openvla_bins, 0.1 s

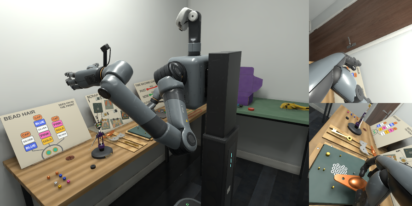R -43 130 1399, 3 95 30, -88 16 -45, 17, tips 16 24 108, 26 70 109, 6 45 64, -14 43 56. L -286 -127 766, -40 -33 86, 87 -44 23, 96, tips 17 13 122, 29 -106 124, 6 -107 125, -18 -107 121. Base. Camera 1378, -4 -96 -28

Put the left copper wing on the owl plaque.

119 133 115 128 131 129 6 128 128 128 128 128 128 128 128 128 128 128 128 128 128 128 128 128 128 255 128 128 128 128 128 128 128 128 128 128 128 128 128 128 128
